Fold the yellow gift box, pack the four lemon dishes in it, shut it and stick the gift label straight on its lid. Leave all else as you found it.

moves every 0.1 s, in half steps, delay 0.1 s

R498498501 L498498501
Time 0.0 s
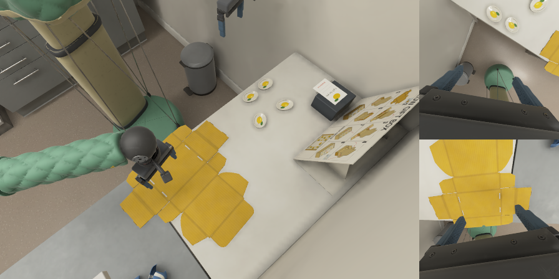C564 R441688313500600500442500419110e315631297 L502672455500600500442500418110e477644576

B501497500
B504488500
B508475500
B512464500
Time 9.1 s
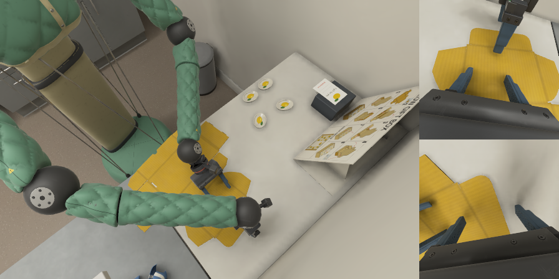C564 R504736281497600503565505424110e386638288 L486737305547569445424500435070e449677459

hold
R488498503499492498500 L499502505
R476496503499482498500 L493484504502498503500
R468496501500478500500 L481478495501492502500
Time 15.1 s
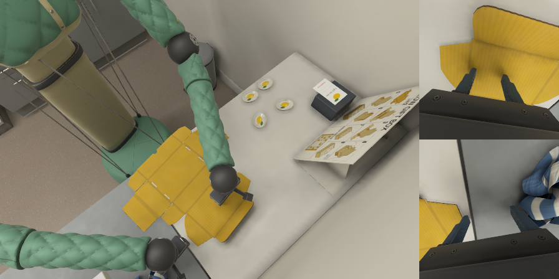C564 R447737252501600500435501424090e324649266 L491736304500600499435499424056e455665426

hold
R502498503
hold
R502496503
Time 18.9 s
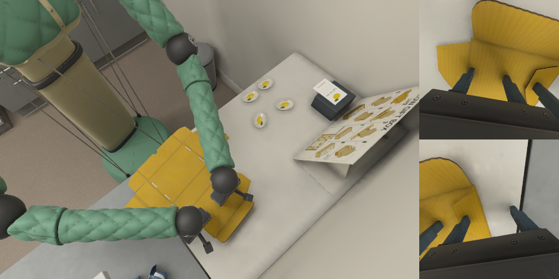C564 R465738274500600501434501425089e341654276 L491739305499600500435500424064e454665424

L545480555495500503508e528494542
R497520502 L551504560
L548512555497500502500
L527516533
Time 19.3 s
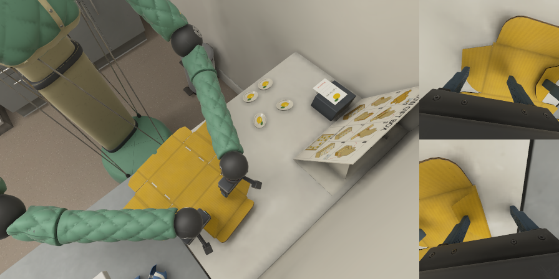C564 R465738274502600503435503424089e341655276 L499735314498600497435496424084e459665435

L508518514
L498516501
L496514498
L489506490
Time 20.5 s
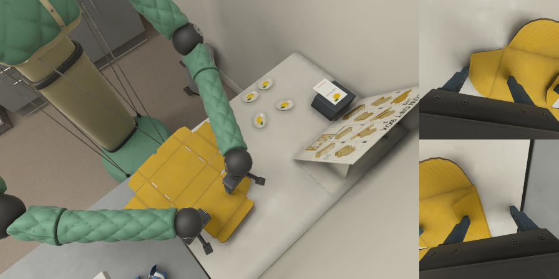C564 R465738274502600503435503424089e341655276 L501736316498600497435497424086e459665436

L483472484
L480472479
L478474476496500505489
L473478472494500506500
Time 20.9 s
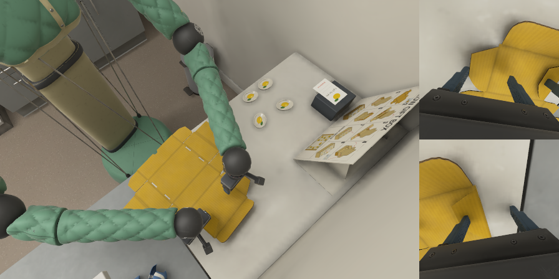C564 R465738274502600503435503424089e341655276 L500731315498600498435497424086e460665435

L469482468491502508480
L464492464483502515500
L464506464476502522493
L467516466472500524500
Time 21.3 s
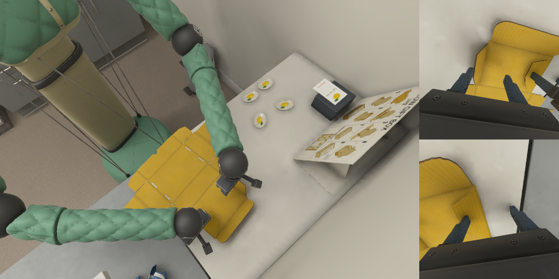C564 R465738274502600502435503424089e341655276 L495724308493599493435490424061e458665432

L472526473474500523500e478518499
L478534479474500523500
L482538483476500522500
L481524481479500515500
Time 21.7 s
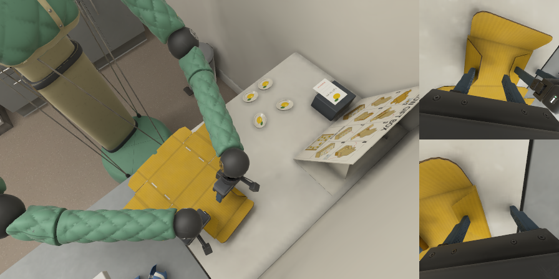C564 R465738274502600503435504424089e341655276 L490728303481596479438472427061e455668432

L483528487486500508500
L487526494
L492522498
L496514500
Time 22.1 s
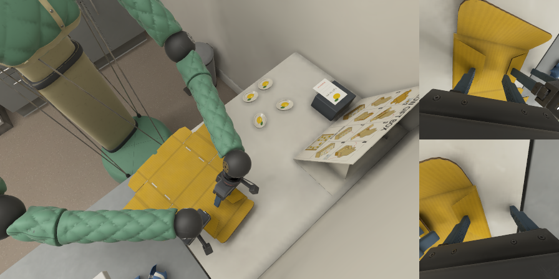C564 R465738274502600503435503424089e341655276 L487734299474592469440460431061e451671432

R496512505 L499506503
R489476502 L507480519505500497500
R478434499494500506491e490478476 L514450538513500490500
R459408494495500503500e467468461 L512434554520500483500
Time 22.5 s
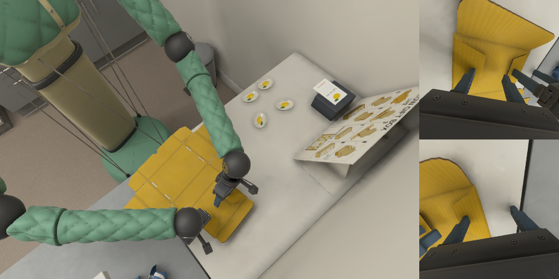C564 R464736274501600501434501425090e339653273 L488732302476593472439463429060e453670435

R437414496497500502482 L501436563525500480497
R410446499 L482458570526500477500
R396476498500500500491 L469480575526500477500
R389496498 L459496579524500481500
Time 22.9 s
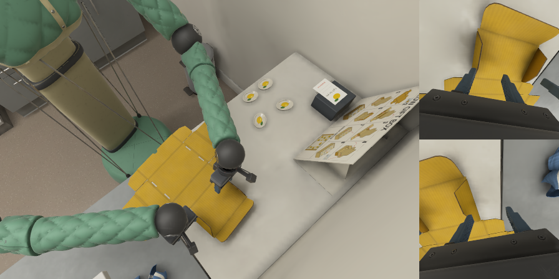C564 R453722273500600499434499424072e327649267 L488722312489598486436482425058e457669442

R392504496501500502493 L460504581519500486500
R407528498 L467530572512500493500
R430552501 L473556556
R458568500e480512510 L486570534502500499500
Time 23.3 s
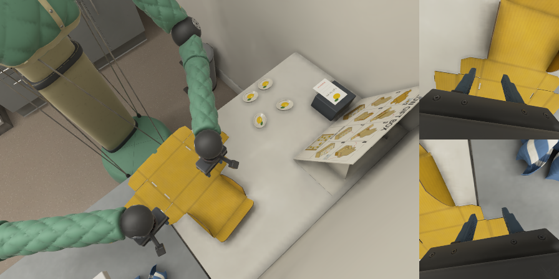C564 R429725272500600500434500424056e304648264 L479725329500600500435500424058e454673455

R485566502e507516515 L494564513
R498544501 L498540501
hold
R499498503
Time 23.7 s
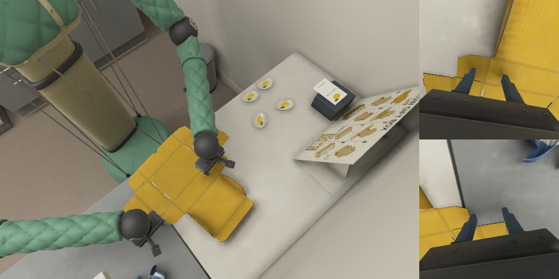C564 R426737272499600500434500425056e303650265 L478736332500600500435500424058e452674456

hold
hold
hold
hold
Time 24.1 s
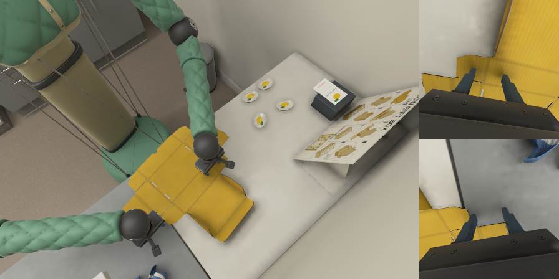C564 R425737272499600500434500425056e303650265 L477736332500600500435500424058e452674456

R498496501
hold
hold
hold
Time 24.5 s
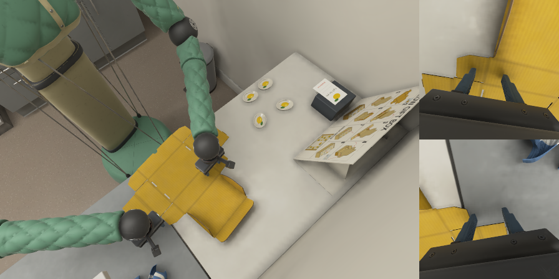C564 R425736272499600500434500425056e303649265 L478736332500600500435500424058e452674456

R500506504499500498500 L500508504
R503516505 L501518506
R503518505 L500524504
R504514507 L499522503
R508508514 L499518503
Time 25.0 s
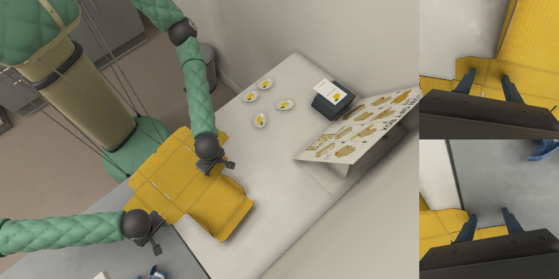C564 R426740272500600500434500425056e304651267 L478739332500600500435500424057e451674456

R514502519 Le504498488
R515498517
R509494511
R508488509
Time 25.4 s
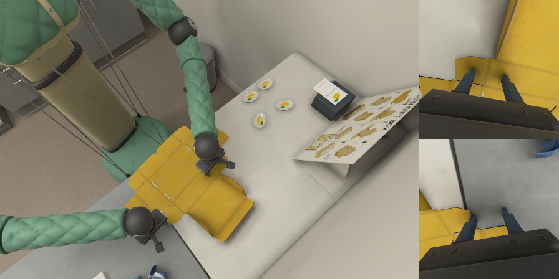C564 R427740274500600499434499425054e306652267 L478739332500600500435500424057e452674456

R509482511
R510474513
R511470514
R512468516
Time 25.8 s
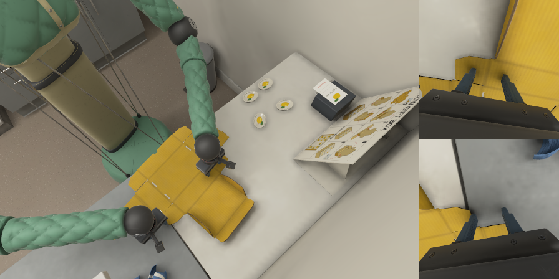C564 R428737274499600499434498425054e306651267 L478739332500600500435500424057e452674456

R514468519
R519468524
R522472529
R530476538
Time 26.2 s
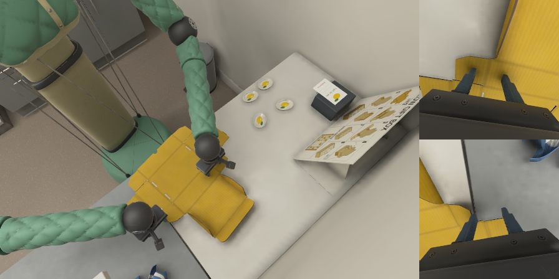C564 R429730276499600499434499425054e307650266 L478739332500600500435500424057e452674456

R537482545
R541494552e543516513
R488496484498500501500e494494494 L504498502
L504498502
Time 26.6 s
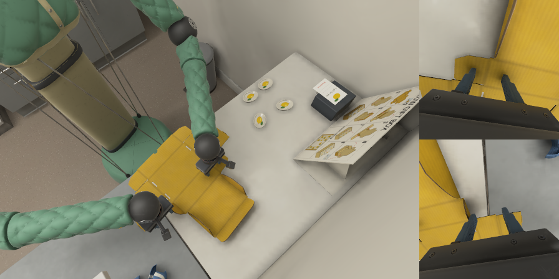C564 R436727284500600500435500424056e311651267 L478739332500600500435500424058e452674456

hold
hold
hold
hold
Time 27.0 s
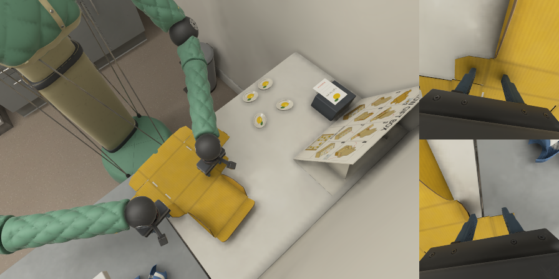C564 R432727279499600499435499424056e308650266 L478739332500600500435500424058e453674456

hold
R512494516502500499500 L499504503
R525494529 L498508501
R534496540 L498510501
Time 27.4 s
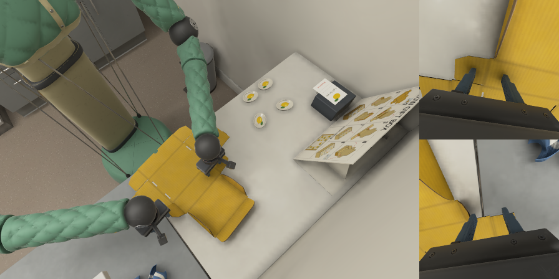C564 R433727280500600500435499424056e309651266 L478739332500600500435500424057e452674456

R536498544499502498500
R535502542
R533508539
R528518534
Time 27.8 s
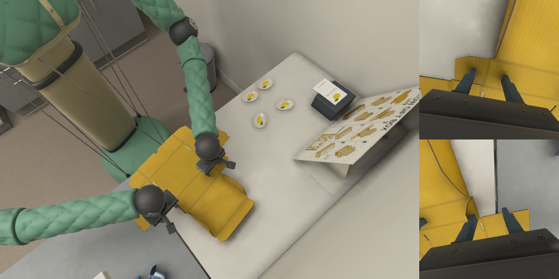C564 R440727288500600500434500425056e316654270 L478739332500600500435500424057e452674456

R525526529
R520534525
R514538519
R507536512
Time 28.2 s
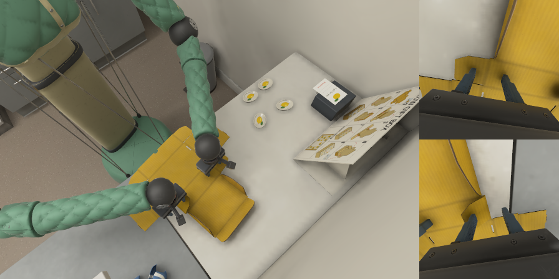C564 R446734294501600500434500425056e322659275 L478739332500600500435500424057e452674456

R503526505
R499518503
R498512501
L498510501
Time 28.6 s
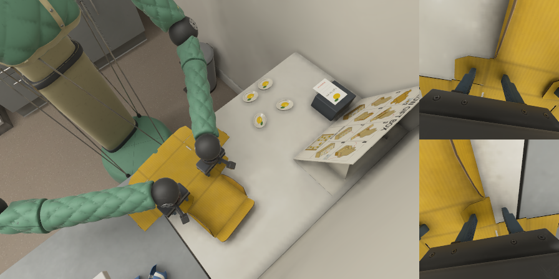C564 R446738295501600500434501425056e323660277 L478739332500600500435500424057e452674455

hold
hold
L508484514
L521464527
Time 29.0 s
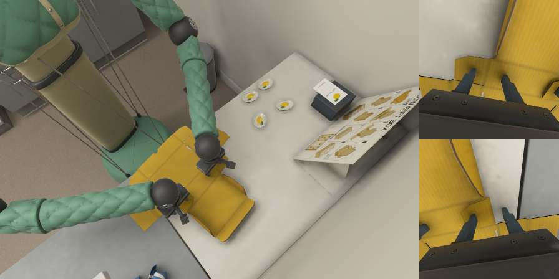C564 R446738295501600501434502425056e323660277 L478739332500600500435500424057e452674455

L539464544
R498510501497500502500 L548482560
L553496568
L555498567
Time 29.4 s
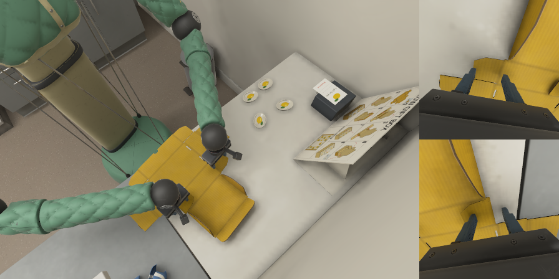C564 R446738295501600502434502425056e323660277 L485734340500600500435500424058e456672463

L553508564
L545518555
L528520534
L510518513
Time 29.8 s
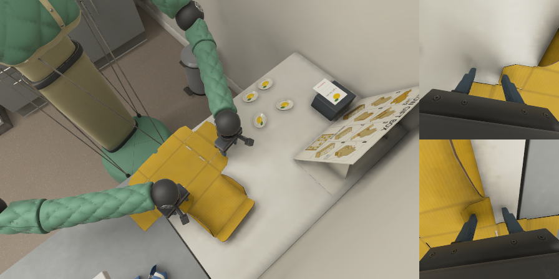C564 R447738295501600501434502424056e323660276 L497737354500600500435500424058e459670474

L497516499
L495512496
L489506490e501500483
L484502486e501500478
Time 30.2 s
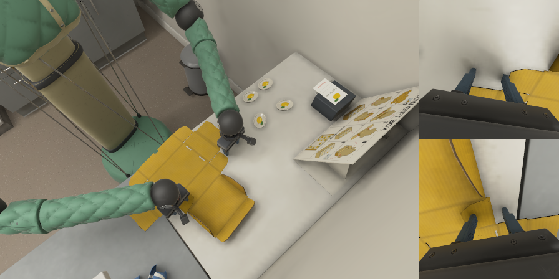C564 R447738295501600501434502424056e323660276 L497740354500600500435500424057e458670474

L486500485
L489496490
R499510503 L489490490498500501500
L489484490
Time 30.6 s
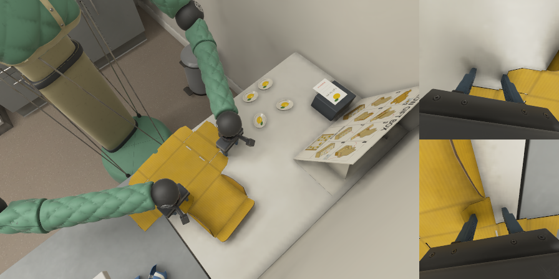C564 R447738295501600501435502424055e323660276 L496740353501600501435501424056e459670473

L488476488
L487472487
L483468484
L482468483
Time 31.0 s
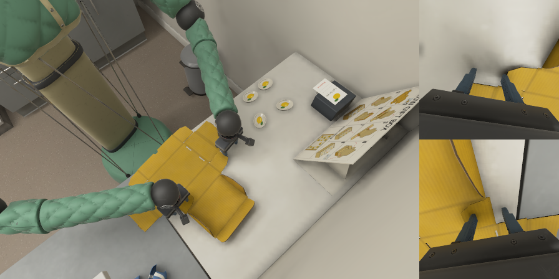C564 R447738295501600501434501424055e323660276 L496736352501600501435501424056e459670473

L479470480
L475474475
L467478466
L460484457
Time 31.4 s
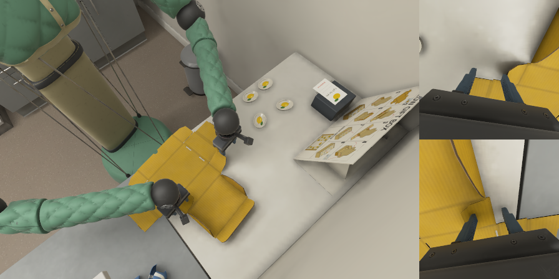C564 R447738295501600501434501425055e323660276 L493729349500600501435501424056e460669470

L453494449
L456498452
L462500457
L466506464
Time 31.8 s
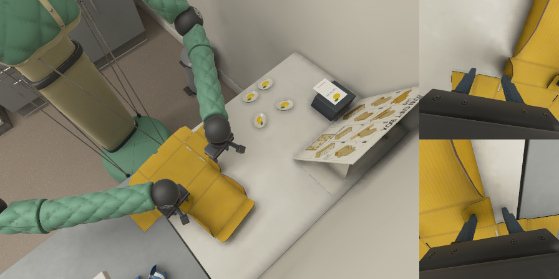C564 R447738295502600501434502425056e323660277 L485727340500600500435500424057e457671462

L470516469
L475524475
L479534478
L486538485
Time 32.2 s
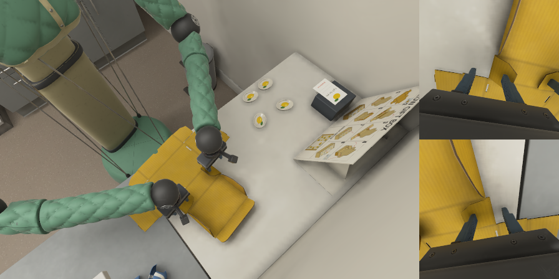C564 R447738295502600501434502425056e323660277 L479732333500600500435500424058e453673456

L490534492e496502482
R495504503e514498501 L495520499
R489468502e503486486 L496476505
R477428500 L492438510
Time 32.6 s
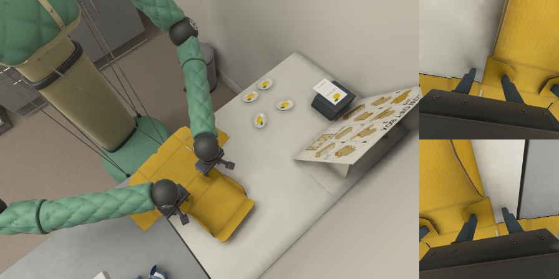C564 R447738295502600501434502425056e323660276 L477737331500600500435500424057e453674455

R458408500 L479416520
R436422506 L464424534
R413452515 L447452551
R400480521 L436480560
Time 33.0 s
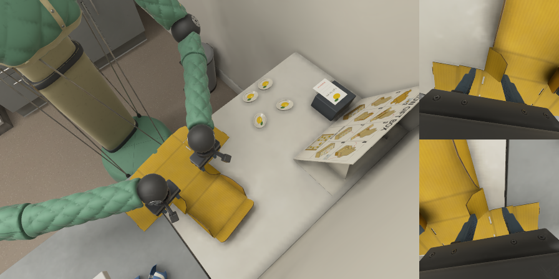C564 R439723295501600500434501425056e314655270 L473724334500600500435500424058e454673460

R396498526 L431498563
R398500525e423480489 L432500565
R400500524e424474488 L434500564
R394500522 L432502565
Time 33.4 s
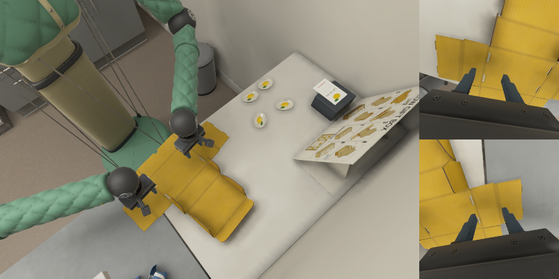C564 R415721300501600500434500425056e292649266 L458721349500600500435500424058e448677476

R394500525 L431502563
R398504525 L434508564e478506553
R413528523 L447534551e481506542
R433554517 L465560535
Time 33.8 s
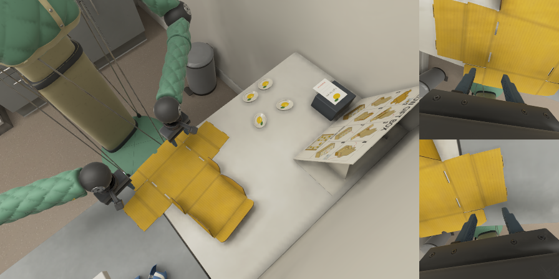C564 R393722304501600500434500425056e274643266 L444723361500600500435500424058e443678489

R464568510 L482566516
R488566503 L497558507
R501540502 L501534502
R501514502
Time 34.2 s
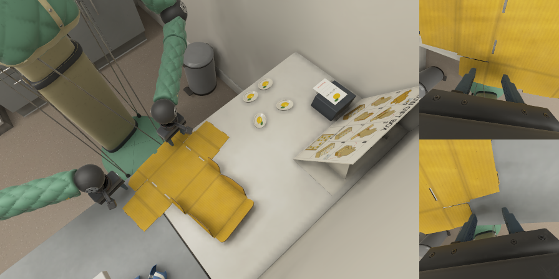C564 R387736306500600500434500425056e271646269 L441736365500600500435500424058e439680491

R499498503
hold
hold
hold
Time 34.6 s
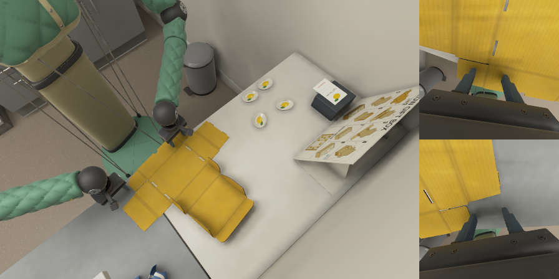C564 R387736306501600500434500425056e271646269 L441736364500600500435500424058e439680491

R501498502
hold
hold
R499498503
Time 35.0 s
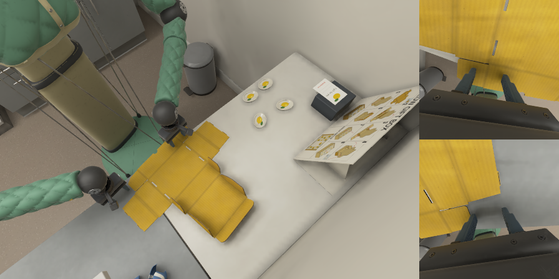C564 R387736306501600500434500425056e271646269 L441736364500600500435500424058e439680491

hold
hold
R499506503 L498508501
R497516502 L497518502
R498518504 L497520502
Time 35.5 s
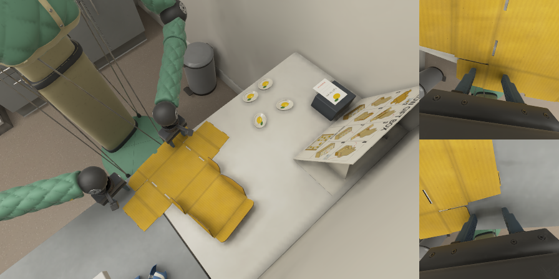C564 R387738306501600500434500425056e271647269 L440738364500600500435500424058e439680491

R501514506 L499516503
R510506513 L501512502
R513502518
R513500518500498500500
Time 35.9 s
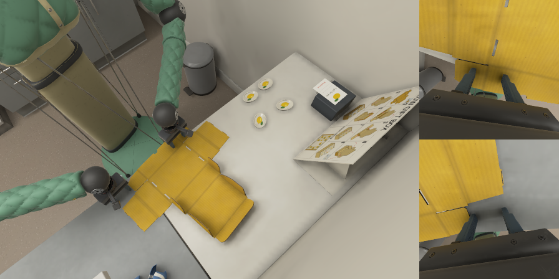C564 R388740308500600500434500425056e273649271 L440739364500600500435500424058e438680490

R509496511
R507490512
R507482512e509496495
R509474511502500499500
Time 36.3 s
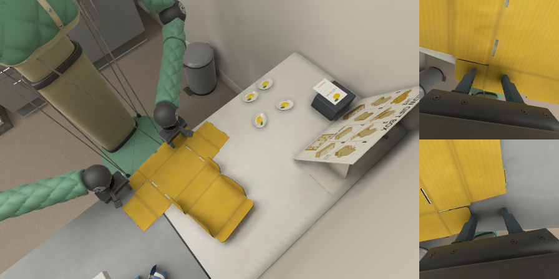C564 R388739308499600499435499424054e274649270 L441739364500600500435500424058e439680491

R510470513
R512470516
R513468518
R516468523
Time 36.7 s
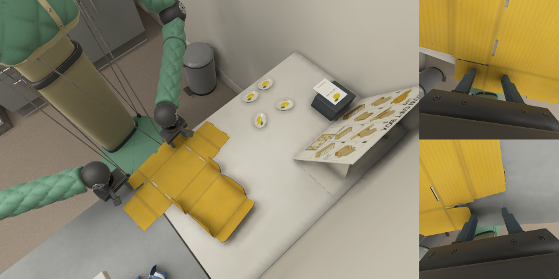C564 R389733309499600499435499424054e275648269 L441739365500600500435500424058e439680491

R521470527
R529476536
R537480545
R541492552
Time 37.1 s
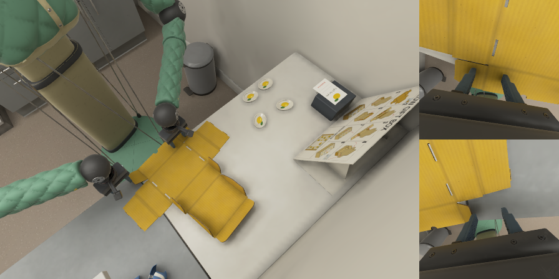C564 R394727315500600500435500424056e279650270 L441739364500600500435500424057e439680491

R542500549
R535502542
R530506538
R525516534
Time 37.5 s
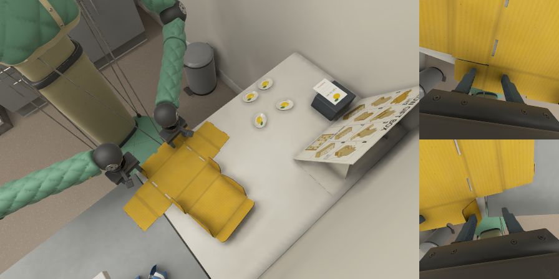C564 R402728324500600500435500424056e287658275 L441739364500600500435500424057e438680490

R524524532e535524519
R518534526e529520517
R514538519
R507534512
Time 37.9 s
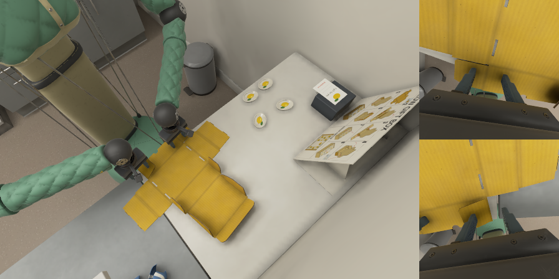C564 R406735329500600500435500424056e292662279 L441739364500600500435500424057e438680490

R503526505 L499508503
R499520503 L506486513
R498518501 L517464527
L534466547
